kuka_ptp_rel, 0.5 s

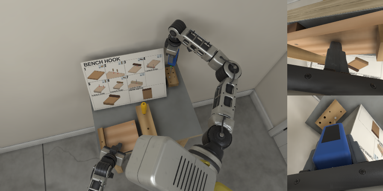R joints 93 75 -80 74 87 -103 -16, 425 -531 235, -1 0 -100, -25 97 0, 42. L joints 52 34 -80 107 60 -40 -5, 405 -40 46, 20 -70 -69, 96 27 1, 0. Torso joints 468. Base. Camera 120 143 1253, 26 -36 -90, -81 -58 0

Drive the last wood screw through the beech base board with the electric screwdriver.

R: PTP_REL {A1 -0.06, A2 -0.20, A3 -0.03, A4 -0.27, A5 -0.04, A6 0.12, A7 -0.06}
R: GRIP(31.5)
L: PTP_REL {A1 -0.01, A2 0.01, A3 0.01, A4 0.07, A5 -0.08, A6 -0.02, A7 0.07}
L: GRIP(0.2)
